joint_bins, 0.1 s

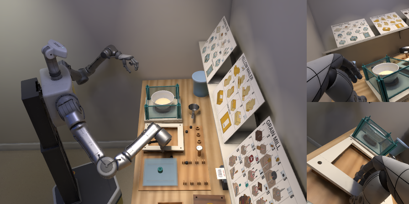R joints 16 61 -9 105 91 -76 -44, 553 -411 61, 0 1 -100, 40 92 1, 30, tips 15 26 134, 26 72 136, 6 72 136, -11 46 60. L joints 16 43 7 127 72 -69 13, 589 264 236, 19 -52 -83, -81 40 -44, 40, tips 14 -23 134, 26 -79 135, 7 -79 135, -11 -43 71. Torso joints 771. Base. Camera 139 -1576 1432, 24 74 -63, 93 -35 -6

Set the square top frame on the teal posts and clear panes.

128 128 128 128 128 128 128 37 128 128 128 128 128 128 128 128 128 128 128 128 128 128 128 128 128 128 128 98 128 128 128 128 128 128 128 128 128 128 128 128 128 128 128 128
